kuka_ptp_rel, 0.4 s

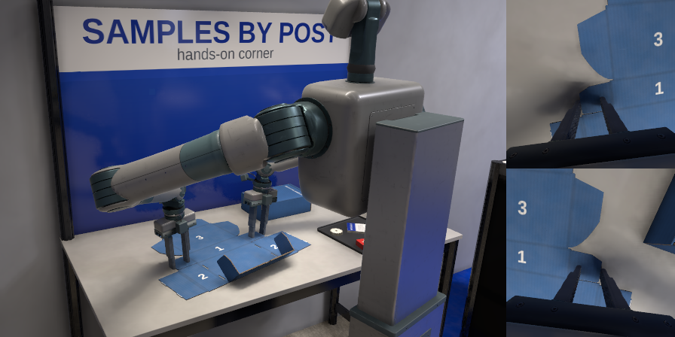R joints 61 36 -89 94 67 -71 61, 573 -173 815, 0 9 -100, 0 -100 -9, 45. L joints 63 36 -94 95 68 -69 63, 571 174 815, 0 -9 -100, 1 -100 9, 45. Torso joints 836. Base. Camera -625 965 1589, 70 -65 -30, -67 -74 3

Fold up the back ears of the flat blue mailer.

R: PTP_REL {A1 1.83, A2 0.69, A3 -0.11, A4 2.30, A5 1.36, A6 -0.76, A7 1.26}
R: GRIP(44.0)
L: PTP_REL {A1 1.38, A2 0.50, A3 0.77, A4 2.32, A5 0.81, A6 -1.71, A7 1.25}
L: GRIP(44.3)
